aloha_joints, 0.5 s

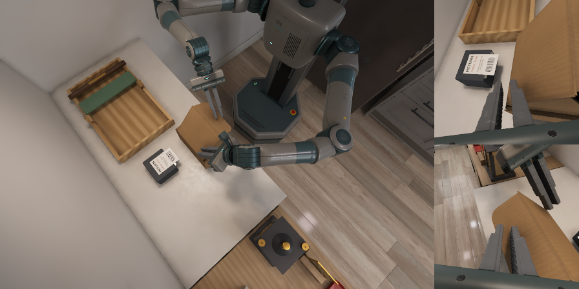R joints 98 34 -80 109 -90 52 24, 637 39 244, 32 70 -64, 84 -52 -14, 13. L joints 93 32 -78 71 -70 67 -47, 790 92 195, 23 -64 -73, -97 -16 -17, 14. Torso joints 606. Base. Camera 928 314 1069, -22 -22 -95, -68 73 -1
[1.623, 0.555, -1.359, 1.237, -1.219, 1.162, -0.827, 0.11, 1.704, 0.595, -1.389, 1.895, -1.572, 0.914, 0.423, 0.11, 0.606, 0.000, 0.000, 0.000]

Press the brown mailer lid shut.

[1.615, 0.521, -1.371, 1.262, -1.241, 1.148, -0.809, 0.11, 1.628, 0.610, -1.429, 1.922, -1.661, 0.858, 0.032, 0.11, 0.606, 0.000, 0.000, 0.000]
